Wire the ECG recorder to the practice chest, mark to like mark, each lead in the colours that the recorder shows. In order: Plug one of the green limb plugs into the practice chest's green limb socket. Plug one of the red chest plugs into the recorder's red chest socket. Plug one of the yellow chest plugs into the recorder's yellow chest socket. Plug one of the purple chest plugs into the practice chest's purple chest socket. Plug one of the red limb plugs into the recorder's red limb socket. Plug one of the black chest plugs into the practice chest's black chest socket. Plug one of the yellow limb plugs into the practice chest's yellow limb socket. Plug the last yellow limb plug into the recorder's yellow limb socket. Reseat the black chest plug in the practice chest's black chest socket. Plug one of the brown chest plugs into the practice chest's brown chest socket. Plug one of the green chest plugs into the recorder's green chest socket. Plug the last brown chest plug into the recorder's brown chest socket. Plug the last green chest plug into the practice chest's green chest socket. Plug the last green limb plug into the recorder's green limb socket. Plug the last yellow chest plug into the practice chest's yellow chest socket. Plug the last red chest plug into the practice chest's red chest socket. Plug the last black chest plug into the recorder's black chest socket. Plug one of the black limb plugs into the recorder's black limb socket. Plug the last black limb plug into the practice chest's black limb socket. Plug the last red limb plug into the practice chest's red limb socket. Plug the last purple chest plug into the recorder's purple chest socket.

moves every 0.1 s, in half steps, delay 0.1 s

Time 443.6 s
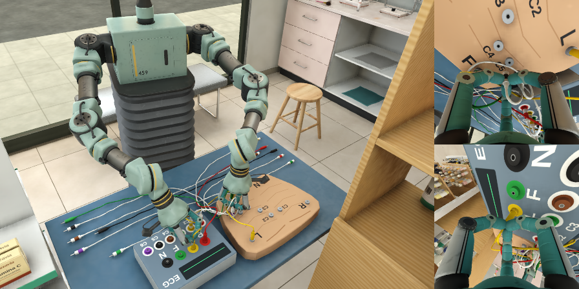C538 R489709401551583477498528596001t500491633i506503630m492506634e406651462 L523715441498600496558498419006t500511632i511493633m492495633e538638511

L510486497504500500500
L513486499
L516488498501500498500
L517492500
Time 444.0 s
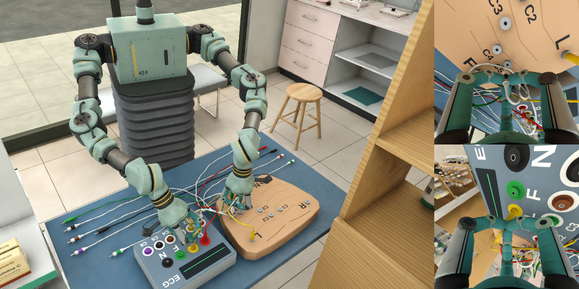C538 R489709401551583477498528596001t500491633i506503630m492506634e406651462 L526713440498600498558500419006t500511632i511493633m492495633e536637510

L515494500
L510496502
hold
hold
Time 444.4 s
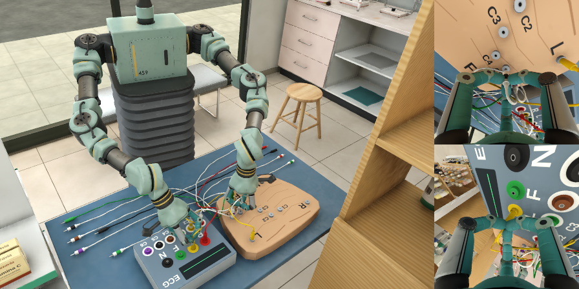C538 R489709401551583477498528596001t500491633i506503630m492506634e406651462 L528713440498600498558500419006t500511632i511493633m492495633e536637510

L499498504
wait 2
L497500503
L495502502
L495504502
L497504501
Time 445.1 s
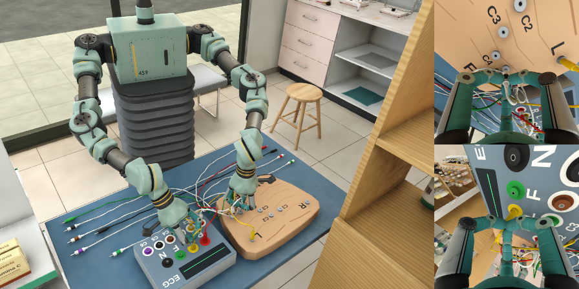C538 R489709401551583477498528596001t500491633i506503630m492506634e406651462 L528713440498600498558500419006t500511632i511493633m492495633e536637510

L499504502
L499504504
L499504504
L499504504t500484488i479513480m520512480
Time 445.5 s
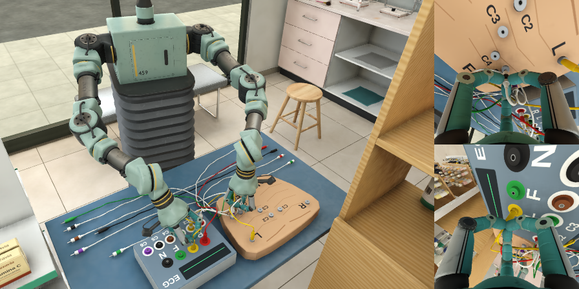C538 R489709401551583477498528596001t500491633i506503630m492506634e406651462 L528714440498600498558500419006t500511632i511493633m492495633e536638509

Lt500483486i477514477m522513477
Lt500481485i475515474m524515474
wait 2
L499508504t500478480i471517467m528517467
L499512504t500477480i471518466m528517466
L499516504i470518465m528517465
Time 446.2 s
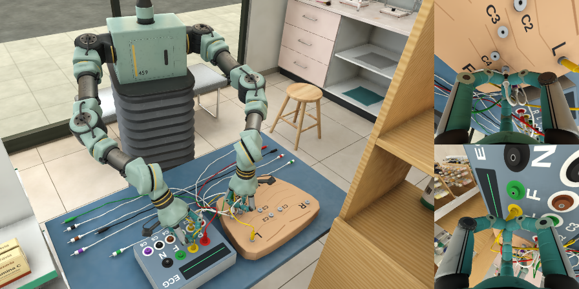C538 R489709401551583477498528596001t500491633i506503630m492506634e406651462 L528714440498600498558500419006t500511632i511493633m492495633e535638509

L499520504
L499520504t500477479
L499524504
R497502503 L499528504
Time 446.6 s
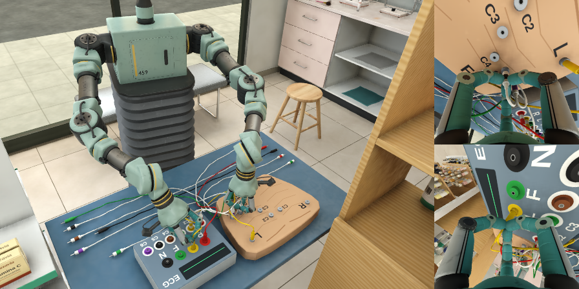C538 R489709401551583477498528596001t500491633i506503630m492506634e407651462 L528716440498600498558499419006t500510632i511493633m492494633e535639509

L499530504
L499530504
L497520503
L496512505
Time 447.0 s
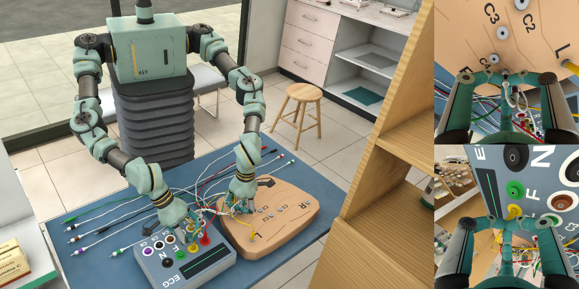C538 R489709402551583476498528596001t500491633i505503631m492506634e407651462 L528717440498600498558499419006t500510631i511492633m492494633e534640509

L497504503
L497502503
hold
hold
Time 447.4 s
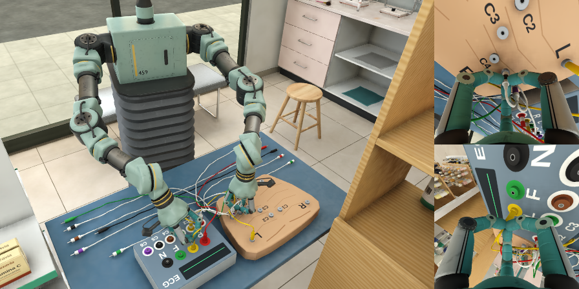C538 R489709401551583477498528596001t500491633i506503631m492506634e407651462 L528717440498600498558500419006t500510632i511492633m492494633e534640509

hold
R495500502t500508494i495497495m511492491 L499500504t500480482i472517469m526516469
R495496502t500501497i501501499m504496495 L499498502t500490491i483511484m515510484
R497494503t500494499i508505501m495501498 L499494502t500504499i499502496m498500497
R497490503t500491500i510506502m492503499 L499486502t500509501i506498499m492496500
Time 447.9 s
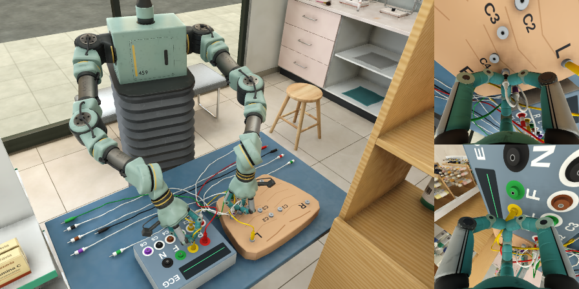C538 R489709401551583477498528596002t500490633i506503630m492506633e406651462 L528717440498600499558500419006t500511631i511493633m492494633e534640509

R494484504t500491501m492504500 L499470502t500510502i507497500m490495501
R491478507t500495501m493504501 L499458504i507497501
R480470512t500499500m495503501e478498496 L500458511t500502500i503499500m497499500
R470460516500498500500 L503462519t500499500i500501500
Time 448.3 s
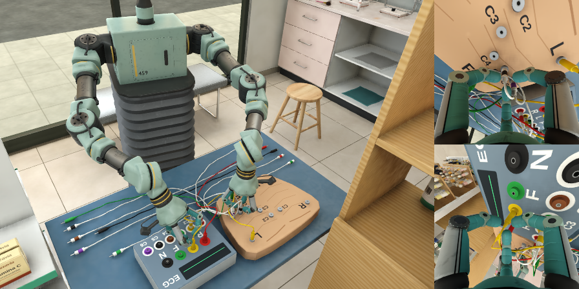C538 R488708401551583477498528596020t500481633i515509632m484509632e404650461 L528713439498600498558500419024t500520633i517490633m483490633e536637509

R452456518498494506500 L505464530i499501500
R441458520496486511500m500499500 L508466540m501500500
R437468518493478519500m502499500 L512468552i499500500
R440478517492472525500 L514474563503502499500
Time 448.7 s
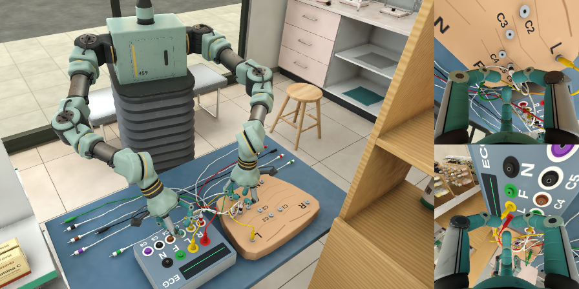C538 R480701404549584477492530595022t500482633i516509632m482510633e395648459 L529707444499600498558499419023t500519633i517491633m483490632e542633513

R445490513491468529500m502499500 L516480573506506496500
R451494511490466530500 L515484581509510495500
R453500509490466530500 L516492586510512491500
R455502510488466530500 L516494586511514489500
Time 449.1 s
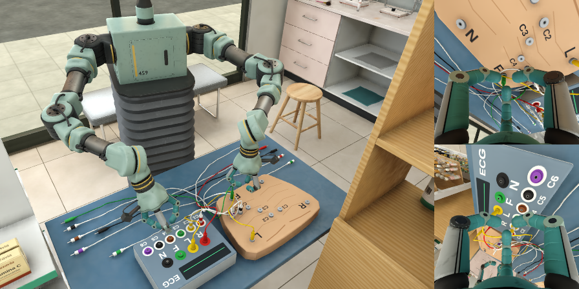C538 R471700406538590481470532590020t500482633i516509632m484509633e390642457 L532704456501600501555501416022t500519633i516491632m484490632e552629520

R460504510488466530500 L514498585513516488500
R460506510488466530500 L513502587515518489500
R462506509490468531500 L514504585516520487500
R464508509490468531500 L514506585516520487500
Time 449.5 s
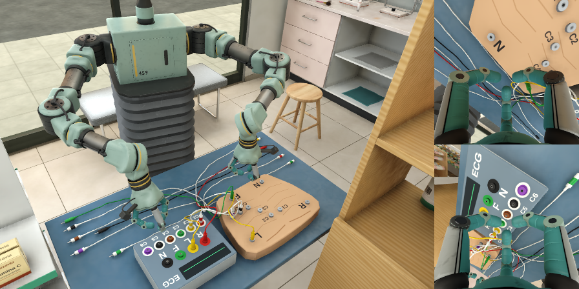C538 R463701407525595481447530579020t500482633i516509632m484509633e389637457 L535704471508599508547503412022t500519633i516491632m484490632e558626527

R466508510490468531500 L513506582517520485500
R466508510488466530500 L513508582517520485500
R464510509489466528500 L511508582517520485500
R464510509489468528500 L511510582517520485500
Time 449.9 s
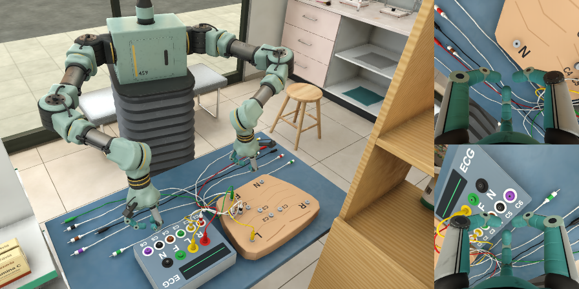C538 R457703408512597478428524565020t500482633i516509632m484509633e389633456 L538706485518597516536508407022t500519633i516491632m484490632e562623531

R466512510490468531500 L510510579517522485500
R466512510490468531500 L511512582517522485500
R468514509488466530500 L511514582517520485500
R466516510489466528500 L512516584516520487500
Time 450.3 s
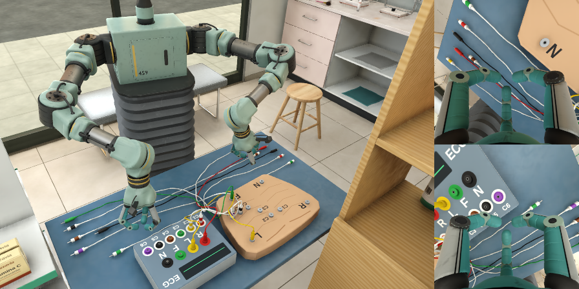C538 R451705409500596473413513548020t500482633i516509632m484509633e390630456 L540708499529593522525515404022t500519633i516491632m484490632e564621534

R466518510488468530500 L513520582516518487500
R464520509490468531500 L513522582516518487500
R466524510490468530500 L513526581513516488500
R465526508491466529500 L512532578513516490500
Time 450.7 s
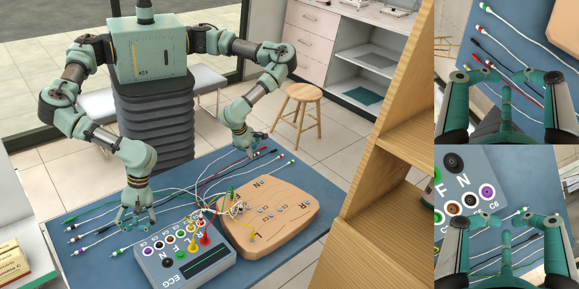C538 R445709410489593466404499529020t500482633i516509632m484509633e390629456 L543712513539588526516522404022t500519633i516491632m484490632e565621536

R465530508489466528500 L513538572510514491500
R465534508489468528500 L512540563509510493500
R465546506488468530500 L511542549507506494500
R467554502489470528500 L509540536
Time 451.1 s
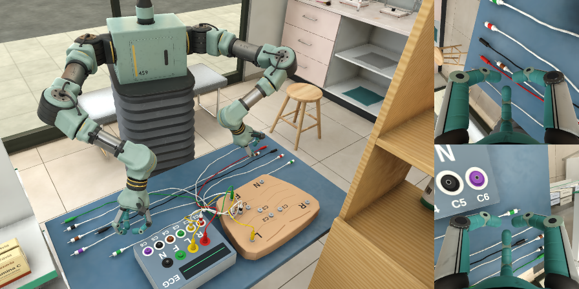C538 R439715411481588457402484510020t500482633i516509632m484509633e390629456 L546718525546584528509527404022t500519633i516491632m484490632e566625538

R472558500492478520500 L506538522
R482552497 L506530513
R490534498 L502518507
R494516500 L500506504
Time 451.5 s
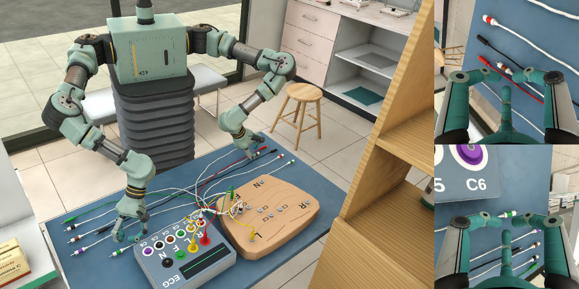C538 R435724411477584451404473499020t500482633i516509632m484509633e392634456 L547725529547583529509528404022t500519633i516491632m484490632e566630538

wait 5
L498498499
R500498500
L498496499
L498496499
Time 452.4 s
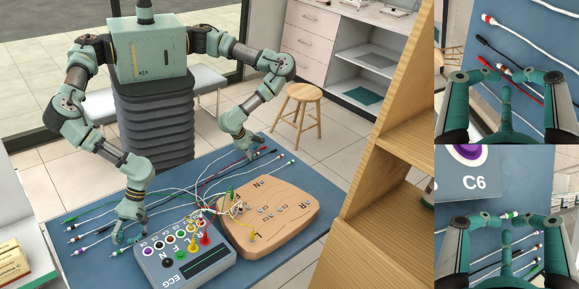C538 R434726410476584451404473500020t500482633i516509632m484509633e393635457 L547726529547584529509528404022t500519633i516491632m484490632e566631539

hold
hold
hold
R495510491505488498500 L506512507497504501500t500499499i499501499m501501499
R491522484508478497500 L514526514497506501500t500497498i495503497m505503497
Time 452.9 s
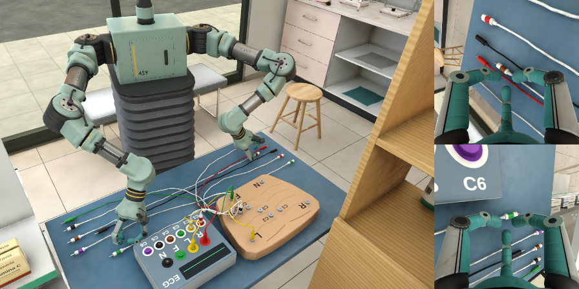C538 R434726410477584451404473499020t500482633i516509632m484509633e393635457 L547725529547584529509528404022t500519633i516491632m484490632e566631538

R487530480508480497500 L517534517t500499499i499501499m501501499
R491530484 L515530512t500497499i495502498m504503498
R495522490 L508524507t500499501i500500502m500500502
R497516497 L505516504t500499500i498501500m502501500
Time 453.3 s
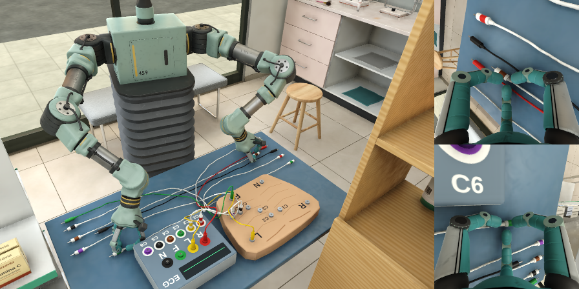C538 R433731407483586452404475489020t500482633i516509632m484509633e390639457 L550731530547584527506527404015t500516631i513493630m487493630e567634541

R497508501 L501508503t500500501i501499502m499499502
L499504502
Lt500501502
Lt500501502m498500502
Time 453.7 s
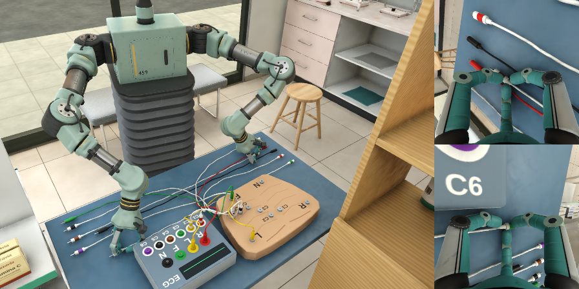C538 R433732406483586452404475489020t500482632i516509632m485509632e390640457 L550732531547584526506527404014t500515631i513492632m488492631e567635541

R499504502t500503500i497498500m503498500 Lt500497502m501502502
Rt500504500i496498500m504497500 Lt500496501m502502501
Ri496498500 Lt500496500m503503500
Rt500504500i496498500m504497500 Lt500495500m504503500
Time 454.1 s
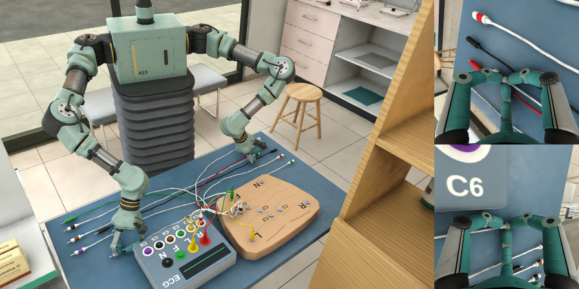C538 R433733406483586452404475488014t500485632i513508632m488508632e390641457 L550732530547584526506526404011t500512632i513492632m489493632e567635541

R497502503t500504500i500500501m499500500 Lm499501500
Rt500501499i497498498m502498498 Lt500498500
Rt500503498i494497497m505496497 Lt500498498i495503497m504504497
Lt500498498i494504497m505504497
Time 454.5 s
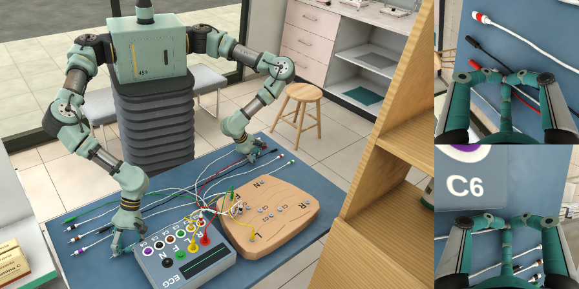C538 R433733406483586452404475489012t500487632i513506633m488508632e390641457 L550733530547584526506527404009t500509632i514492632m490493632e567635541

Ri494498497
R497498503 L501498503t500497498m505504497
R497492503 L501492503t500496497i496502498m506505496
R497482503 L501482503t500495497i496502498
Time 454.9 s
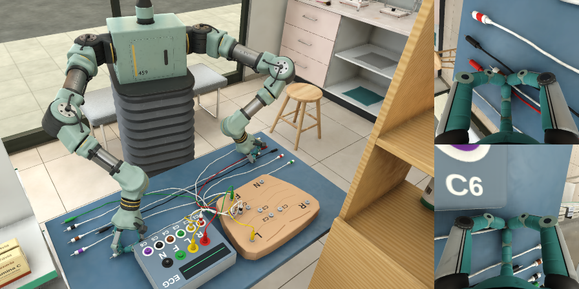C538 R433732406483586452404475489009t500488632i511504630m488507633e390640457 L550733530547584527506527404005t500509632i510495630m491494632e567635541

R499472502m506496496 L499472504i496502498m507505495
R500462504t500503498i497499499m504497497 L497464503t500494496i496502498m508506494
R500460506m505497497 L495460502t500496497i499501500m505505496
R499462508t500503499i499499500m503498498 L494460500t500495497i498501500m506506495e498468493
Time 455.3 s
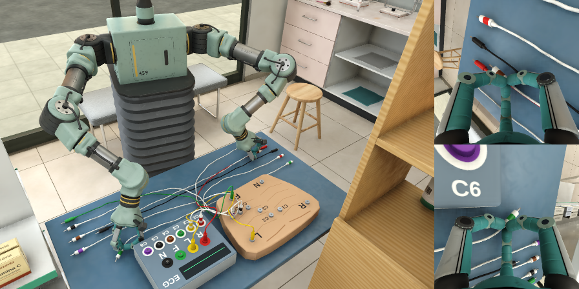C538 R433728406483586452404475489003t500489632i506504629m492505631e389638457 L550728531547584527506527404002t500509632i507496628m492493632e568633542

R501466509 L493466497m507506495
R500478506i499499500m503497498 L494476498
R500488504m504497498 Lt500494496i498502499
hold
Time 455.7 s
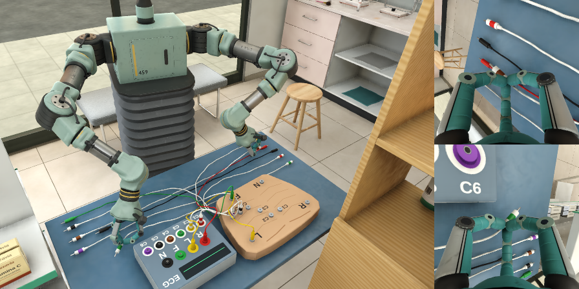C538 R433723407483586452404475489002t500489632i506503629m492506632e388633456 L550723530547584527506527404002t500509632i507496629m492494633e568628541

R499496504
hold
hold
hold
L497498501
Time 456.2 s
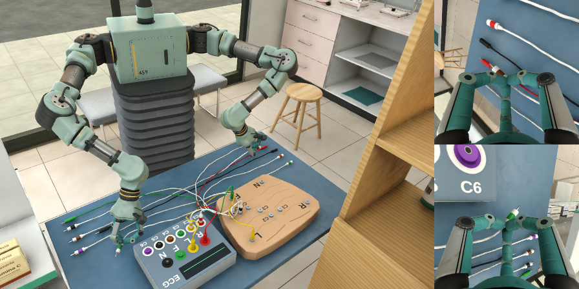C538 R434723408483586452404475489002t500489632i506503630m492506632e388633456 L550723530547584527506527404002t500508632i507496629m492493633e568628541

hold
hold
hold
hold
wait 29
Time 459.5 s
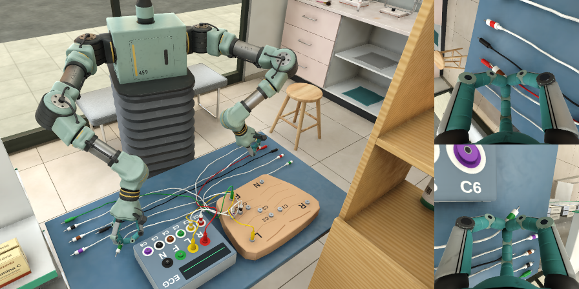C538 R433723408483586452404475489002t500489632i506503630m492506632e388633456 L549723530547584527506527404002t500508632i507496629m492493633e568628541

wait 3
R506478502501504496500 L497484490
R514458503506510491500 L494468476497498501500
R523442502508520484500 L492454456491492505500
R526442504513530479500 L489448440484486509500
R528446505514534475500 L488448427478480513500
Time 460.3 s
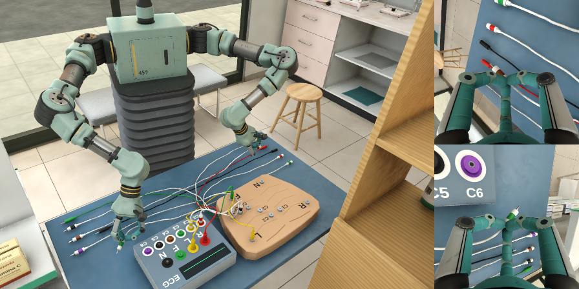C538 R436718408484588455402479493002t500489632i506503630m492506632e388630456 L549719526546585526507526404002t500508632i507496629m492493633e568625540

R530452505515536474500 L487452419474476516500
R533458504513536473500 L487460419474474518500
R533464504513536473500 L488466422472474517500
R532470506515536474500 L489472425472474517500
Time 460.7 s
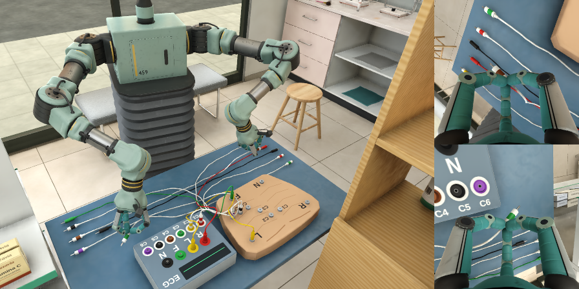C538 R441710409490593466401494513002t500489632i506503630m492506632e388627456 L547712513535592519518513403002t500508632i507496629m493493633e569621543

R532472506515536474500 L490478427471474519500
R534474507515536474500 L489480431471472519500
R534476507515536474500 L488482433471472519500
R534480507515536474500 L488484433472474517500
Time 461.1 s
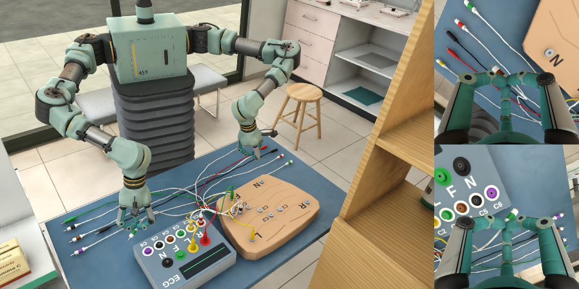C538 R448706409498597475406507534002t500489632i506503630m493506632e388628456 L544708499523597508533500406002t500508632i507496629m493493633e571622546

R534482507513536473500 L490486434472474517500
R534484507513536473500 L488486433470474516500
R535484505513536473500 L488488433469474518500
R534486507515536474500 L488488433471474519500
